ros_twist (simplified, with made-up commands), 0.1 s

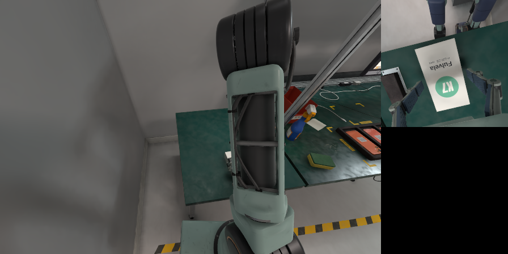R 357 -109 56, 0 0 -100, -19 98 0, 121. Base. Camera 1 136 692, 70 1 -72, 2 -100 0

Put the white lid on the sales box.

twist: {linear: {x: 0.002, y: 0.002, z: 0.137}, angular: {x: 0.00, y: 0.00, z: 0.00}}
gripper: {position: 0.121}
cmd_vel: {linear: {x: 0.000, y: 0.000}, angular: {z: 0.00}}
